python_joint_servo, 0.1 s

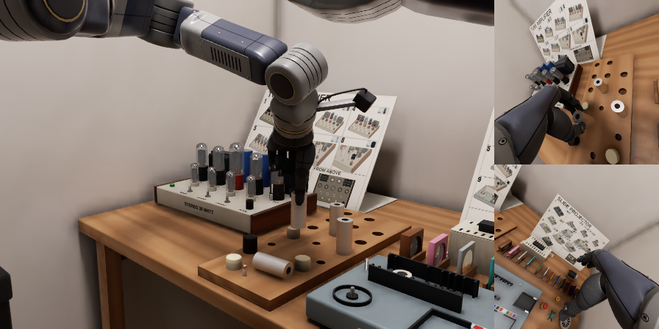R joints 65 79 -52 106 67 -98 27, 481 -314 331, 0 0 -100, 100 0 0, 96, tips 15 -12 123, 21 106 124, 4 106 125, -13 107 122, -28 104 102. L joints 20 89 -109 102 54 -94 128, 468 104 122, 0 1 -100, -76 -65 -1, 19, tips 15 -28 124, 23 -62 126, 6 -62 125, -10 -40 60, -21 -40 54. Torso joints 619. Base. Camera -147 -355 342, 71 67 -22, 69 -73 0
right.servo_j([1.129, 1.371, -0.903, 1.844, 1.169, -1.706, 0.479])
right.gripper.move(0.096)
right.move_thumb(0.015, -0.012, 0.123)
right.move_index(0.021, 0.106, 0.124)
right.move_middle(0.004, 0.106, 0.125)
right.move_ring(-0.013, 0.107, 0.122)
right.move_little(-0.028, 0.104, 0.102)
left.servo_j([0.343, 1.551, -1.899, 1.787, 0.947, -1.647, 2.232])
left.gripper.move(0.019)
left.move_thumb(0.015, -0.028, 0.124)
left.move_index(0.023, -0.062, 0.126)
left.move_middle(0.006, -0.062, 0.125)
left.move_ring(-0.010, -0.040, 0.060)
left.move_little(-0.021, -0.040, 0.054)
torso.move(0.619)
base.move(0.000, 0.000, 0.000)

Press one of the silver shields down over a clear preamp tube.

right.servo_j([1.128, 1.373, -0.902, 1.843, 1.170, -1.708, 0.480])
left.servo_j([0.454, 1.635, -1.832, 1.833, 1.023, -1.659, 2.167])
left.gripper.move(0.005)
left.move_thumb(0.017, -0.046, 0.119)
left.move_index(0.022, -0.053, 0.123)
left.move_middle(0.005, -0.054, 0.122)
left.move_ring(-0.010, -0.041, 0.057)
left.move_little(-0.021, -0.040, 0.053)
